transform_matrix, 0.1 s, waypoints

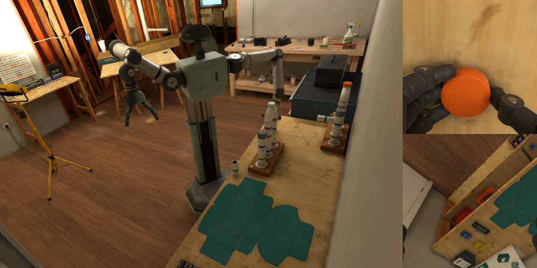R 404 -497 545, 16 -1 -99, 14 99 1, 126, tips 0 -75 145, 23 74 147, 0 74 147, -23 74 147. L 224 469 22, -1 1 -100, -57 82 1, 43, tips 0 27 144, 23 -23 145, 0 -34 147, -23 -26 146. Base. Camera 1491 -581 1102, -79 28 -55, 41 90 -13
right matrix: -0.977 0.138 0.163 0.404 0.138 0.990 -0.014 -0.497 -0.163 0.009 -0.987 0.545; gripper: 0.126; thumb: 0.000 -0.075 0.145; index: 0.023 0.074 0.147; middle: 0.000 0.074 0.147; ring: -0.023 0.074 0.147
left matrix: -0.823 -0.568 -0.006 0.224 -0.568 0.823 0.005 0.469 0.002 0.008 -1.000 0.022; gripper: 0.043; thumb: 0.000 0.027 0.144; index: 0.023 -0.023 0.145; middle: 0.000 -0.034 0.147; ring: -0.023 -0.026 0.146
base: 0.000 0.000 0.000

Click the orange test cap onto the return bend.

right matrix: -0.978 0.140 0.157 0.404 0.139 0.990 -0.013 -0.497 -0.158 0.010 -0.987 0.545
left matrix: -0.823 -0.568 -0.007 0.226 -0.568 0.823 0.006 0.469 0.002 0.009 -1.000 0.028; gripper: 0.028; thumb: 0.000 0.005 0.136; index: 0.023 -0.014 0.143; middle: 0.000 -0.011 0.142; ring: -0.023 -0.012 0.143
